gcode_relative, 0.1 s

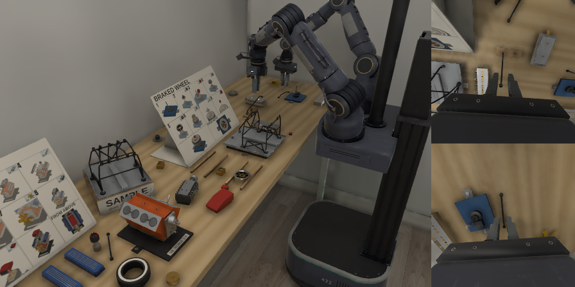R 492 -303 65, 0 0 -100, 99 -17 0, 14. L 503 25 144, 4 -2 -100, 4 -100 2, 20. Base. Camera -189 1421 751, 48 -72 -50, -84 -54 -3

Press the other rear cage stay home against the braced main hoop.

T1 G91 G1 X0.1 Y0.1 Z-15.1
T2 G91 G1 X-0.9 Y-0.2 Z-13.0 A0.5 B0.1 C-0.5 S20.4
